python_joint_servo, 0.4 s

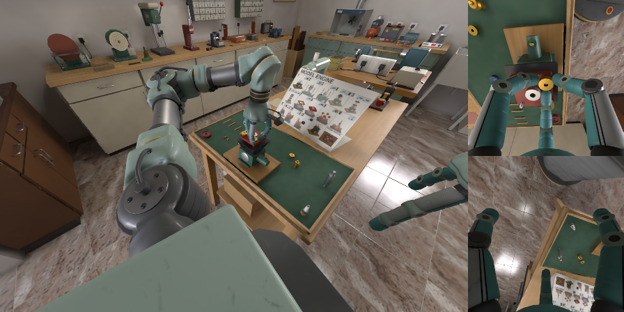R joints 111 14 -77 104 -110 127 140, 383 -3 292, 0 0 -100, 0 100 0, 142, tips 0 -82 147, 71 41 147, -71 41 147. L joints 105 78 -90 116 -127 128 -152, 375 428 176, 0 0 -100, -81 -59 0, 24, tips 0 20 146, 17 -11 146, -18 -10 146. Torso joints 281. Base. Head 59 45. Camera 68 72 539, 37 61 -70, 85 -52 0
right.servo_j([1.939, 0.244, -1.346, 1.815, -1.924, 2.212, 2.444])
right.gripper.move(0.142)
right.move_thumb(0.000, -0.082, 0.147)
right.move_index(0.071, 0.041, 0.147)
right.move_middle(-0.071, 0.041, 0.147)
left.servo_j([1.833, 1.369, -1.570, 2.017, -2.208, 2.226, -2.645])
left.gripper.move(0.024)
left.move_thumb(0.000, 0.020, 0.146)
left.move_index(0.017, -0.011, 0.146)
left.move_middle(-0.018, -0.010, 0.146)
torso.move(0.281)
base.move(0.000, 0.000, 0.000)
head.move(1.022, 0.779)

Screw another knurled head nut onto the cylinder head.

right.servo_j([1.942, 0.244, -1.346, 1.812, -1.922, 2.214, 2.442])
left.servo_j([1.830, 1.365, -1.555, 2.009, -2.213, 2.245, -1.782])
left.gripper.move(0.028)
left.move_thumb(0.000, 0.022, 0.146)
left.move_index(0.018, -0.011, 0.146)
left.move_middle(-0.019, -0.011, 0.146)
torso.move(0.280)
